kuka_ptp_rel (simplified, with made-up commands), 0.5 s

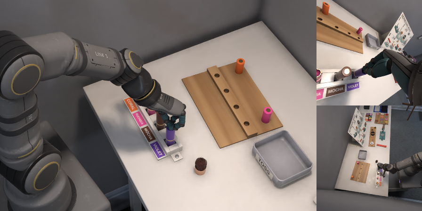R joints -13 -2 -3 139 -58 38 106, 393 -26 93, 0 1 -100, 63 -78 0, 0, tips 12 37 103, 20 40 105, 5 41 104. Torso joints 501. Base. Camera -61 -569 1107, 36 48 -80, 80 -60 1

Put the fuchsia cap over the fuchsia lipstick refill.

PTP_REL {A1 2.59, A2 6.65, A3 -2.63, A4 -12.47, A5 5.53, A6 -0.16, A7 -11.32}
GRIP(30.3)
SET_thumb({thumb_x -0.4, thumb_y -27.7, thumb_z 4.7})
SET_index({index_x 2.2, index_y 25.2, index_z 2.5})
SET_middle({middle_x 1.2, middle_y 22.5, middle_z 2.3})
SET_torso({t1 0.9})
